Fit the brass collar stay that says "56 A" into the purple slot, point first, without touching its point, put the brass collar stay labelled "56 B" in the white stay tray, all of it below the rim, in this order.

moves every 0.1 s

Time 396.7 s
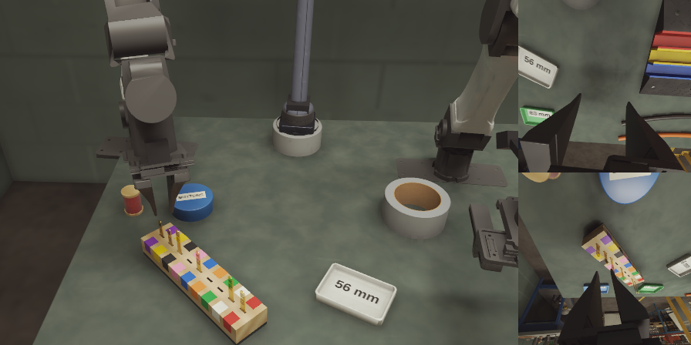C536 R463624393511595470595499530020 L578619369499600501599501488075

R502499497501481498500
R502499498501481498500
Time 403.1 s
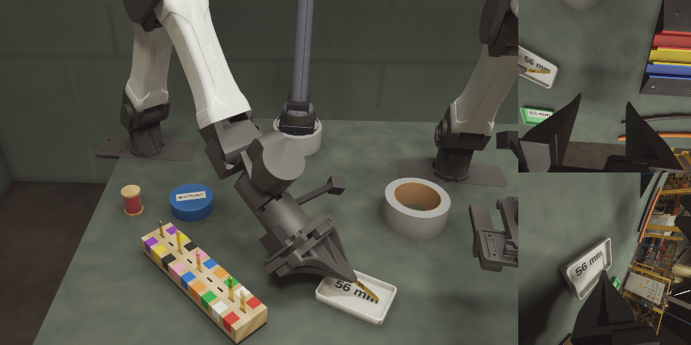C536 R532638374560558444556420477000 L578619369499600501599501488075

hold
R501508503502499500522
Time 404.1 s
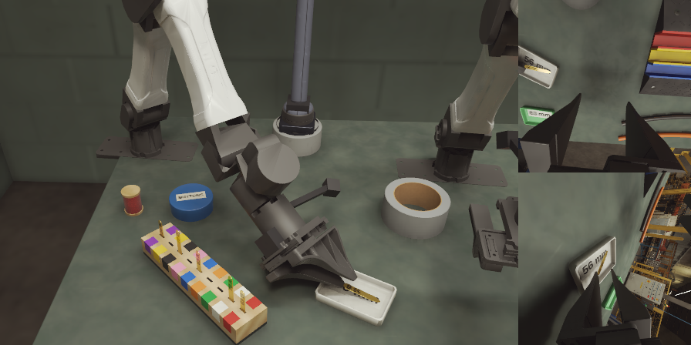C536 R529640374559559444556421476022 L578619369499600501599501488075

R490482499
R495470497
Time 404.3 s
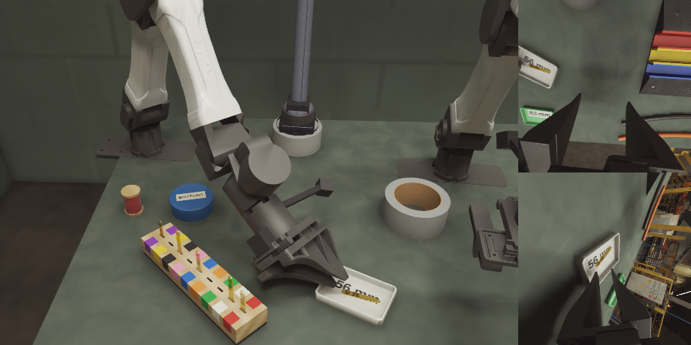C536 R527639374559558444556421476022 L578619369499600501599501488075

R498463499
R500461499
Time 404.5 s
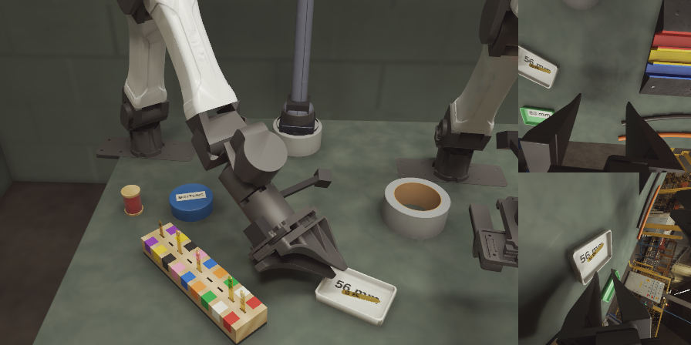C536 R526634374559558444555420476022 L578619369499600501599501488075

R501462498
R500466498
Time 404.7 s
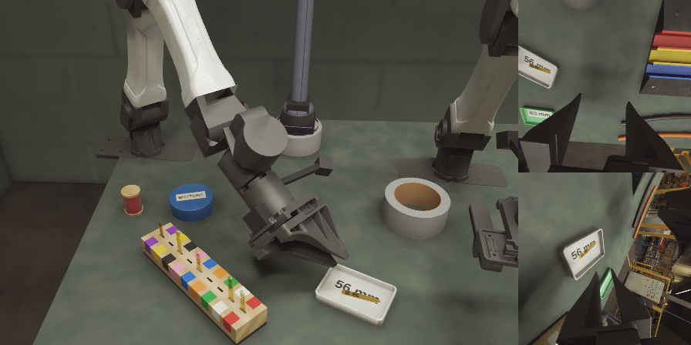C536 R526629374559558444555420476022 L578619369499600501599501488075

R500473498
R500479499
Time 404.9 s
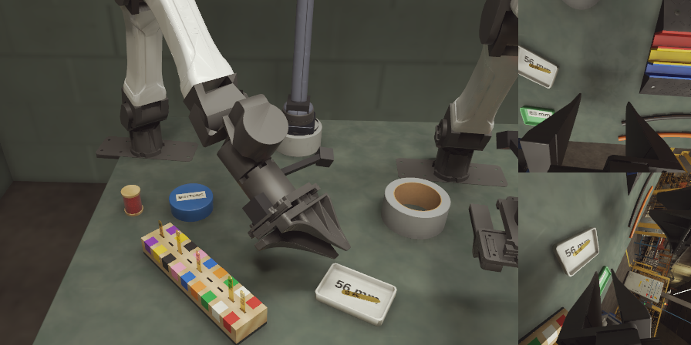C536 R526625374559558444555420476022 L578619369499600501599501488075

R500484499
hold
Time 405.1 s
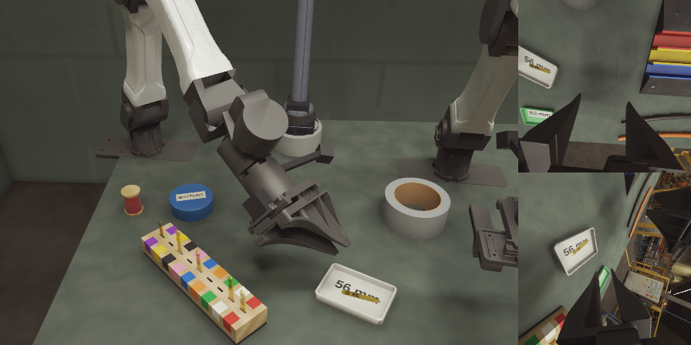C536 R526624374559558444555420476022 L578619369499600501599501488075

R501488498
hold
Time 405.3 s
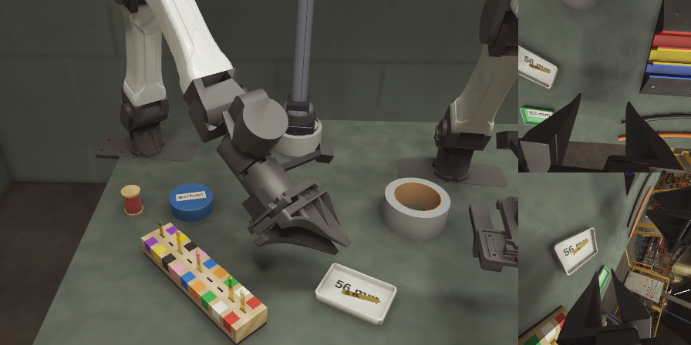C536 R526624374559558444555420476022 L578619369499600501599501488075

hold
hold
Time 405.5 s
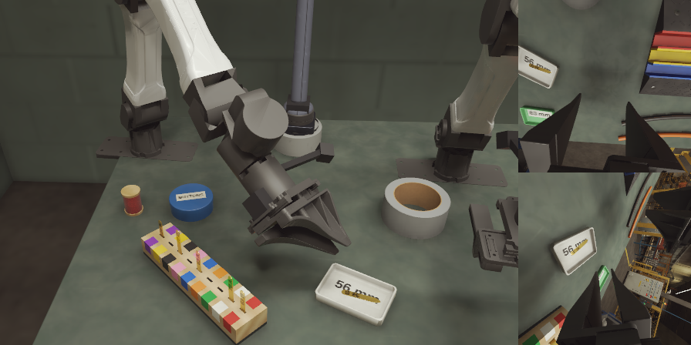C536 R526624374559558444555420476022 L578619369499600501599501488075

hold
hold
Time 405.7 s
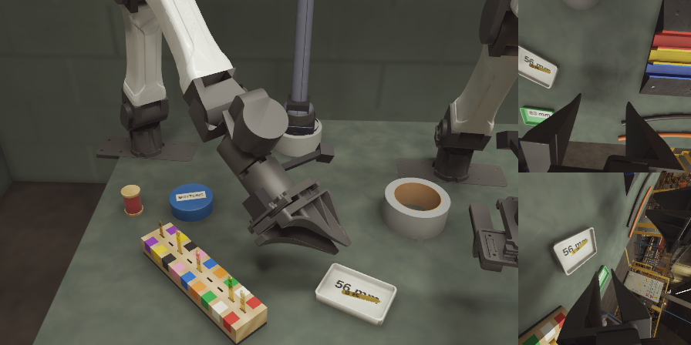C536 R526624374559558444555420476022 L578619369499600501599501488075

hold
hold
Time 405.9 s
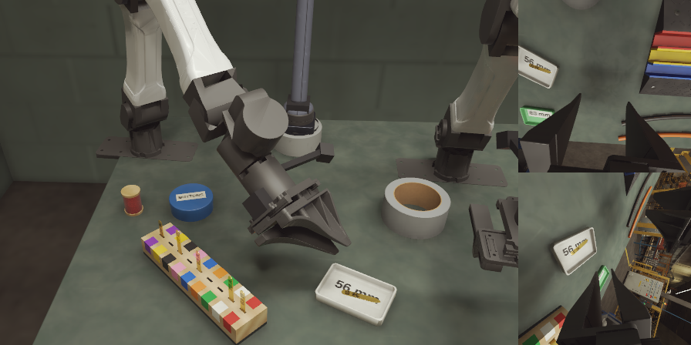C536 R526624374559558444555420476022 L578619369499600501599501488075

hold
hold
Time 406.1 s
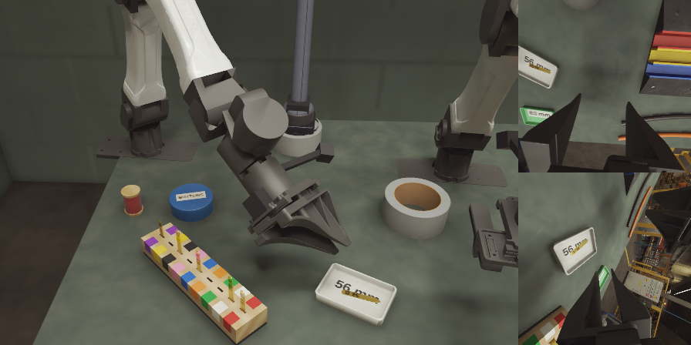C536 R526624374559558444555420476022 L578619369499600501599501488075

done
